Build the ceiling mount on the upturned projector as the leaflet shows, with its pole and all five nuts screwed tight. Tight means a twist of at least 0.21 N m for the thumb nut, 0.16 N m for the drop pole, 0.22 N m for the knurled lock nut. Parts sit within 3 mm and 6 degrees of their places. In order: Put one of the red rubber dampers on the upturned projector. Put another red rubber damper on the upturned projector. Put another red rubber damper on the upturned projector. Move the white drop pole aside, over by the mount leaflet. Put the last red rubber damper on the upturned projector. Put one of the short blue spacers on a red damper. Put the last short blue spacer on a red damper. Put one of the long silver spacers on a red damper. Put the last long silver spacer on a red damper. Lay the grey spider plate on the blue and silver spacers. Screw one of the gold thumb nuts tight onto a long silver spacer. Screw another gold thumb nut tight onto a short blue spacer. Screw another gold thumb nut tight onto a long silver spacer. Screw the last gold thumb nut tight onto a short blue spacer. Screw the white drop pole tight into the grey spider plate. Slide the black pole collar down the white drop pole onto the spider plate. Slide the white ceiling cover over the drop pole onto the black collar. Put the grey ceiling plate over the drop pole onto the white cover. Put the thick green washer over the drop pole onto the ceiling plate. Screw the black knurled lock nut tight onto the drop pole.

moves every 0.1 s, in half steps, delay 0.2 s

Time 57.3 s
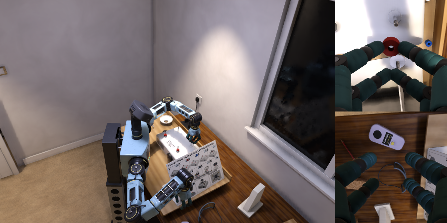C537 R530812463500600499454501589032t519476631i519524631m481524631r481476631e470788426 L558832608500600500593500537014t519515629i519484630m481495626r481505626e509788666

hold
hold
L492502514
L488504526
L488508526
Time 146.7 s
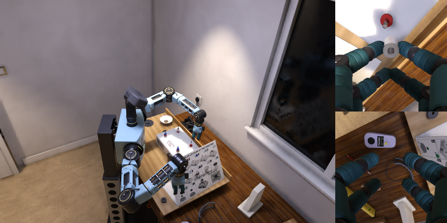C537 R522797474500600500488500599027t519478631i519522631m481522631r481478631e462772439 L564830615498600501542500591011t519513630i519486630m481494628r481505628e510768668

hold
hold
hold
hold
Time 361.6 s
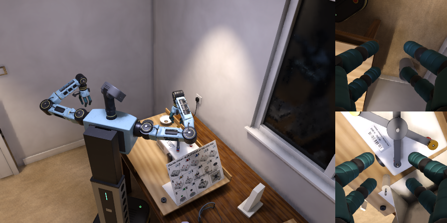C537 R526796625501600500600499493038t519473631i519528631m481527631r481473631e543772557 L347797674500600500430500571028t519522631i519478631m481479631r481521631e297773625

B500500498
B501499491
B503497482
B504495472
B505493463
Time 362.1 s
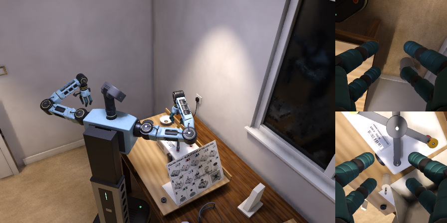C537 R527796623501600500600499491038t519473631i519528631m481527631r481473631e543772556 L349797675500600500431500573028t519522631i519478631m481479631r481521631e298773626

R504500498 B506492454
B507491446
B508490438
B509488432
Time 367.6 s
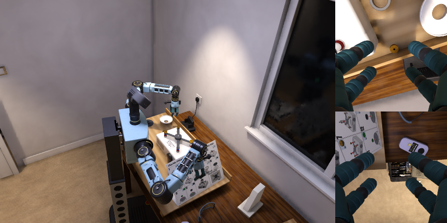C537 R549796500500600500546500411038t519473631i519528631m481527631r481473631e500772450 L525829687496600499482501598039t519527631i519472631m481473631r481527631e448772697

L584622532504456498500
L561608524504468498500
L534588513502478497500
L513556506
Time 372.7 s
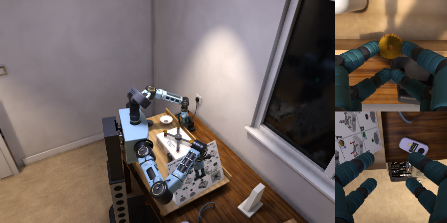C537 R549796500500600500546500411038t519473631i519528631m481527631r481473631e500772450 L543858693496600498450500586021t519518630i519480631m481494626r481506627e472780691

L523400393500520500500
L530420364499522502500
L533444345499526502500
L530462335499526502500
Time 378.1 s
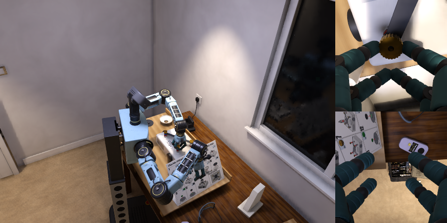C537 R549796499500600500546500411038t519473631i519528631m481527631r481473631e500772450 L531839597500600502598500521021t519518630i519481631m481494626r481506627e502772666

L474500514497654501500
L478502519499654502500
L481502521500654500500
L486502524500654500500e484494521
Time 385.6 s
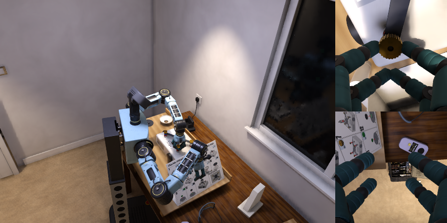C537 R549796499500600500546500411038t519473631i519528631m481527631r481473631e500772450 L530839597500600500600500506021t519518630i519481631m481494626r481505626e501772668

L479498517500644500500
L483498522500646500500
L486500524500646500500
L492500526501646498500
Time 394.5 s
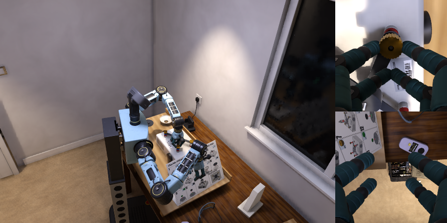C537 R549796499500600500546500411038t519473631i519528631m481527631r481473631e501773450 L528839607501600500403500475021t519518631i519481631m481495627r481506626e495770675

L520500492501646498500
L517500489501638498500e515498484
Re500494500 L511500491501600498500
hold
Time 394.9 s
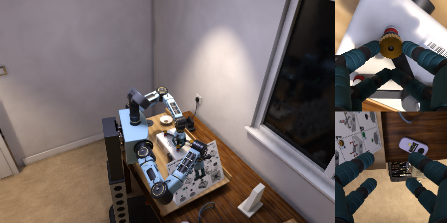C537 R549796500500600500546500411038t519473631i519528631m481527631r481473631e501773450 L532839606500600500416501554021t519518631i519481631m481495627r481506626e496771674

L499500497500522500500
hold
hold
hold
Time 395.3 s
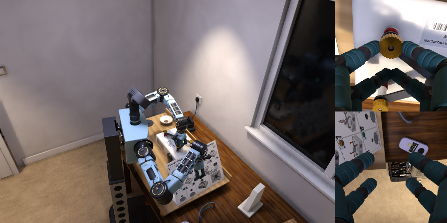C537 R549796499500600500546500411038t519473631i519528631m481527631r481473631e500772450 L533839605500600500439500579021t519518631i519481631m481495627r481506626e498772672

hold
L497498501501498498500t500491497i500515495m500507497r500493497
L496498502501490498500t501500500i500499500m500499500r500499500
L491500506500454500500t500502500i500498500m500498500r500502500e496490502
Re502500501 L486500510500412500500t500504500i500496500m500496500r500504500e492494509
L481500511498378499500t500508500i500493500m500488502r500513502e488498514
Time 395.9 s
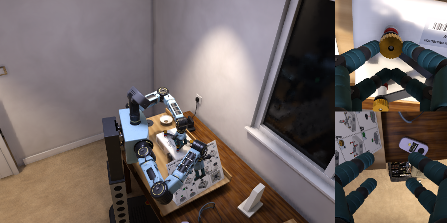C537 R549796500500600500546500411038t519473631i519528631m481527631r481473631e500772450 L533839605500600500438500578022t519519631i519480631m481494627r481506627e498771672

L476498511498362499500t500508500i500493500m500485503r500515503e487500516
L474500507497356501500t500503500i500496500m500486503r500514503e490500512
L474500502499356502500m500491502r500509502e494498506
L476500496499356502500i500501499m500494501r500506501
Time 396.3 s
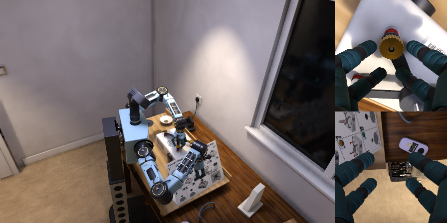C537 R549796499500600500546500411038t519473631i519528631m481527631r481473631e500772450 L531839606501600500405501533036t519527631i519474632m481484629r481516629e496771674

L478498493499354502500
L479498488500354500500
L481498485500354500500
L483500482498354499500
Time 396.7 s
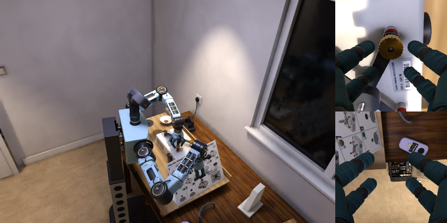C537 R549796499500600500546500411038t519473631i519528631m481527631r481473631e500772450 L527839606500600500411500454037t519527631i519474631m481475631r481525631e495771675

L487500480498354499500e512496486
L493500478498354499500
L499500480499356502500
L504500479497356501500
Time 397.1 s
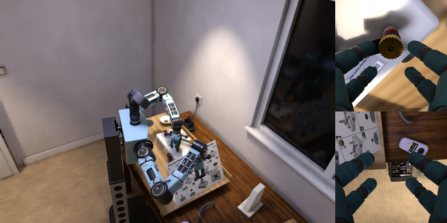C537 R549796499500600500546500411038t519473631i519528631m481527631r481473631e501772450 L525839603501600500473500404037t519527631i519474631m481474631r481526631e497771673

L508500481497354501500
L511500483498354499500
L514498486500354500500
L517498489500354500500
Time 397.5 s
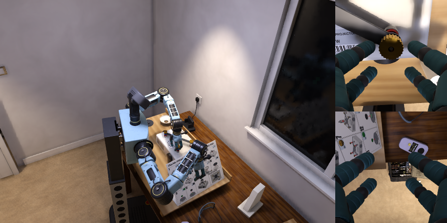C537 R549796499500600500546500411038t519473631i519528631m481527631r481473631e501772450 L525839599500600500552500414037t519527631i519474631m481474631r481526631e499771671

L519498493499354502500e511496483
L520498499498356499500e508496488
L521498504498356499500e504498493
L519500508498356499500e502498497
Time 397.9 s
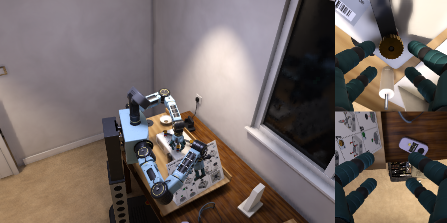C537 R549796499500600500546500411038t519473631i519528631m481527631r481473631e501772450 L528839597500600500598500480037t519527631i519474631m481474631r481526631e501772668

L518500512497354501500e499502502
L515500517499354502500
L513500520499354502500
L508500524500354500500
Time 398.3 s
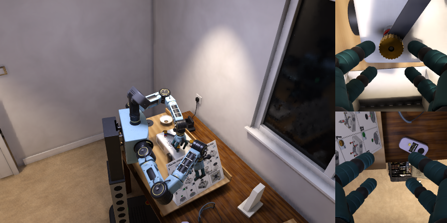C537 R549796499500600500546500411038t519473631i519528631m481527631r481473631e500772450 L532839598501600500582500557037t519527631i519474631m481474631r481526631e501771667

L503498524500362500500
L499498516500400500500
hold
hold
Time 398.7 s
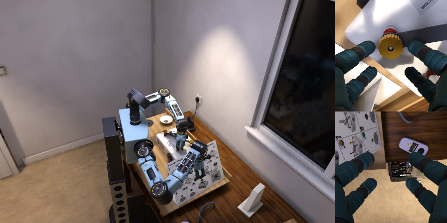C537 R549796499500600500546500411038t519473631i519528631m481527631r481473631e500772450 L534839601500600500515500599037t519527631i519474631m481474631r481526631e500772669

L498500503
hold
hold
Lt500488500i500511500m500511500r500489500
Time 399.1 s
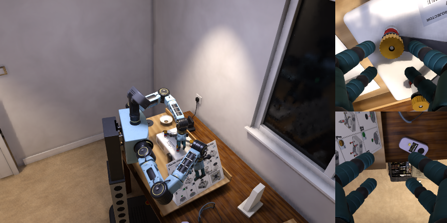C537 R549796499500600500546500411038t519473631i519528631m481527631r481473631e500772450 L534839602500600500491500600037t519527631i519474631m481474631r481526631e500772670

hold
L499498502500502500500t500489500i500511500m500511500r500489500
L497498501500510500500t500497498i500506498m500504498r500496498
L497500493500546500500t499491495i500516493m500512494r500488494
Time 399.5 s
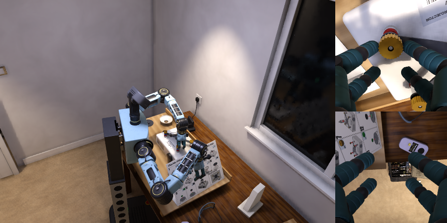C537 R549796499500600500546500411038t519473631i519528631m481527631r481473631e500772450 L534839602500600500491500600024t519519631i519479631m481481631r481519631e500772670

L496500488501586498500t499484492i500526487m500520489r500481489
L492500483501620498500i500526488r500482491e510494485
L489498481501636498500t500482493i500528487m500513494r500487494
L485498483500642500500
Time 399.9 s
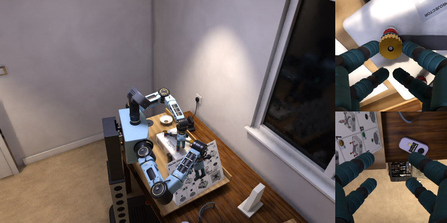C537 R549796499500600500546500411038t519473631i519528631m481527631r481473631e500772450 L534839601500600500511500599021t518518630i519481631m481493626r481507626e500772669

L481498485500644500500
L478498490500644500500
L476498493501646498500
L473498497501646498500
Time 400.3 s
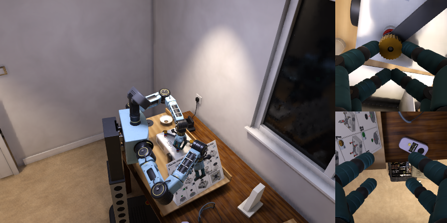C537 R549796499500600500546500411038t519473631i519528631m481527631r481473631e501772450 L532839598500600500577500563021t518518630i519481631m481494626r481506626e501772668

L474498502500646500500e496496507
L474498507500644500500e493496510
L475498512500644500500e492494509
L477500516501644498500e490494512
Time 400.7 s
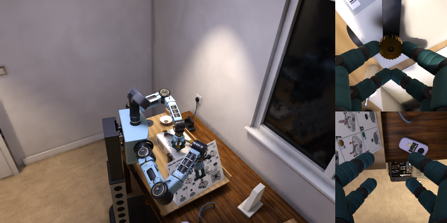C537 R549796499500600500546500411038t519473631i519528631m481527631r481473631e501772450 L529839597501600500599499487021t518518630i519481631m481494626r481506626e501772668

L481500521501644498500
L485498523501644498500
L491498525501644498500
L495500526501646498500
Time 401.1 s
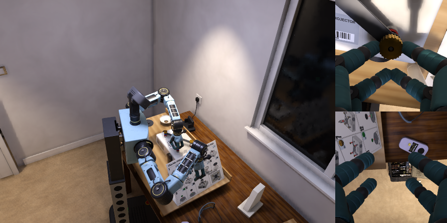C537 R549796499500600500546500411038t519473631i519528631m481527631r481473631e500772450 L526839599500600500559499419021t518518630i519481631m481494626r481506626e499771670

L500498526503646499500
L505498525503644499500
L509498523502644501500e492494509
L513500520500644500500
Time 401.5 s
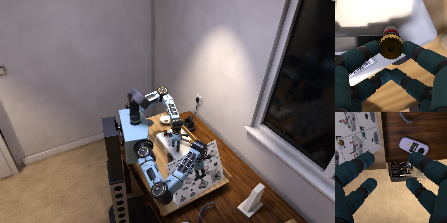C537 R549796499500600500546500411038t519473631i519528631m481527631r481473631e500772450 L525839603501600500481500402021t518518630i519481631m481494626r481506626e497771673

L515500517500638500500
L511498512501600498500
L507498507501556498500
hold
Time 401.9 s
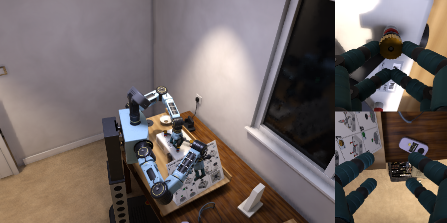C537 R549796499500600500546500411038t519473631i519528631m481527631r481473631e500772450 L527839606500600500416500445021t518518630i519481631m481494626r481506626e495771675

hold
Li499527487
Li499527487
Lt500491497i499514495m500506497r500494497
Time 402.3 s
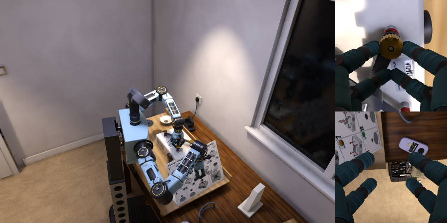C537 R549796499500600500546500411038t519473631i519528631m481527631r481473631e500772450 L528839606500600500405500467021t519518630i519481631m481494626r481506626e495771675

Lt500499500i500500501m500501500r500501500
L494500501498472499500t500502500i500498500m500498500r500502500
L488500497498432499500t500504500i500496500m500496500r500504500
L484500492497392501500t500507500i500493500m500488502r500511502
L483500486499368502500t500508500i500494500m500485503r500514503e506496494
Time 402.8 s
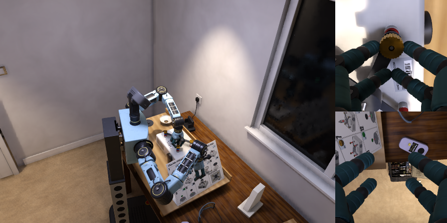C537 R549796499500600500546500411038t519473631i519528631m481527631r481473631e501772450 L528839606501600500408501461025t519521631i519479631m481493627r481508627e495771675

L483498482499360502500t500503500i500497500m500486503r500513503
L487498480500356500500i500499500m500490503r500510503
L490500479500356500500
L495500478500354500500r500504501
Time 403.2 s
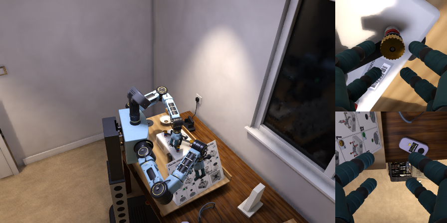C537 R549796499500600500546500411038t519473631i519528631m481527631r481473631e500772450 L525839604500600500456500410037t519528631i519474631m481478629r481521629e496771674

L500500478497354501500m500498500
L504498479498356499500e515500481
L509498482498356499500m500499500e514500483
L513500484500356500500e515500481
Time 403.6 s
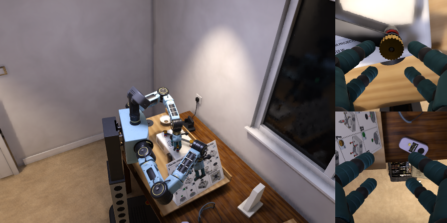C537 R549796499500600500546500411038t519473631i519528631m481527631r481473631e500772450 L525839600500600500535500406037t519527631i519474631m481474631r481526631e498771672

L517500489499354502500e512502486
L519500493497354501500e510498485
L521498497498356499500e508498488
L521498502498356499500
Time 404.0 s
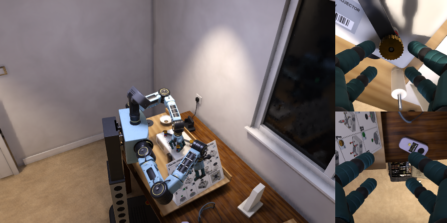C537 R549796499500600500546500411038t519473631i519528631m481527631r481473631e500772450 L528839598500600500592500461037t519527631i519474631m481474631r481526631e500771669

L520498506500356500500
L519500510500354500500
L516500515500354500500
L512500518498356499500
